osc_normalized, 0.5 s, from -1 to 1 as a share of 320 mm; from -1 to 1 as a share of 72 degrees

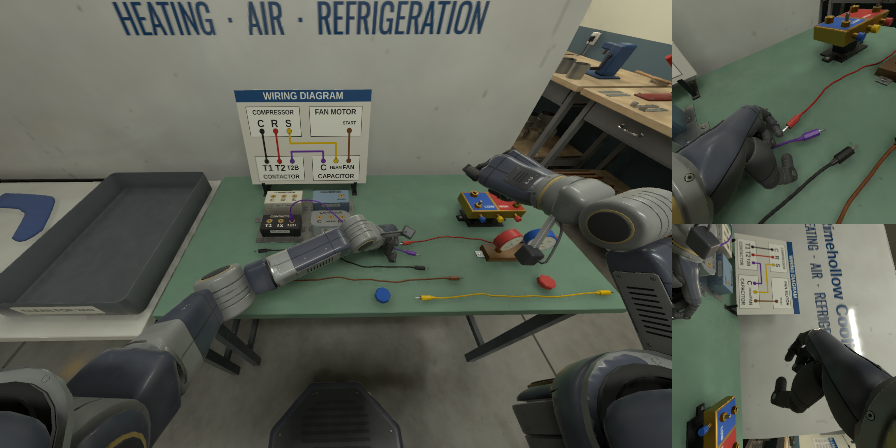R 503 -339 258, 72 -28 -64, 58 75 32, 15, tips 17 26 106, 17 68 108, 6 43 74, -10 40 66, -22 39 60. L 507 -198 -3, -15 -42 -89, -95 32 0, 17, tips 17 -25 106, 17 -69 108, 6 -43 74, -10 -40 66, -21 -39 60. Base. Camera 112 -3 569, 67 -2 -74, -2 -100 0

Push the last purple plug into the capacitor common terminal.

[0.000, 0.000, 0.000, 0.000, 0.000, 0.000, 0.68, 0.000, 0.000, 0.000, 0.000, 0.000, 0.000, 0.000, 0.000, 0.000, 0.000, 0.000, 0.000, 0.000, 0.000, 0.000, -0.030, -0.088, -0.001, 0.000, 0.000, 0.000, 0.63, 0.000, 0.000, 0.000, 0.000, 0.000, 0.000, 0.000, 0.000, 0.000, 0.000, 0.000, 0.000, 0.000, 0.000, 0.000, 0.000, 0.000, 0.000]
